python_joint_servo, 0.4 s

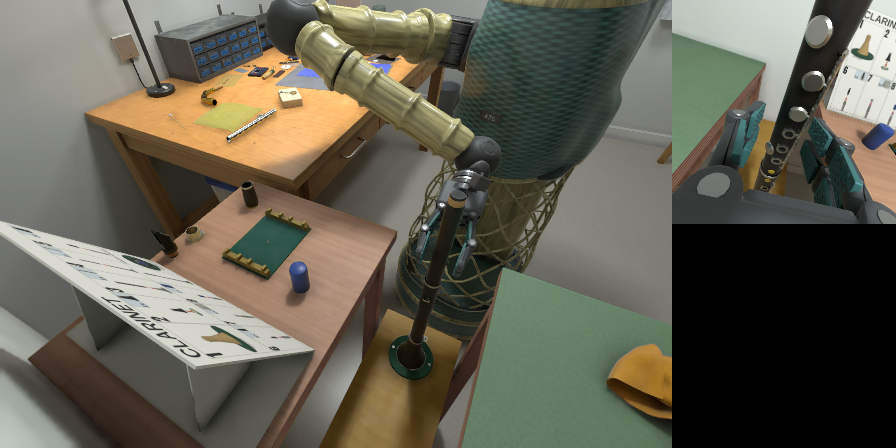R joints 105 16 66 128 18 83 113, 661 163 933, 89 29 -34, 31 -95 0, 55. Torso joints 548. Base. Camera 1033 313 1369, -47 -54 -69, -73 68 -4
arm.servo_j([1.825, 0.272, 1.154, 2.233, 0.314, 1.451, 1.975])
arm.gripper.move(0.055)
torso.move(0.548)
base.move(0.000, 0.000, 0.000)

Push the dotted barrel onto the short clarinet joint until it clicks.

arm.servo_j([1.858, 0.293, 1.186, 2.330, 0.357, 1.517, 1.981])
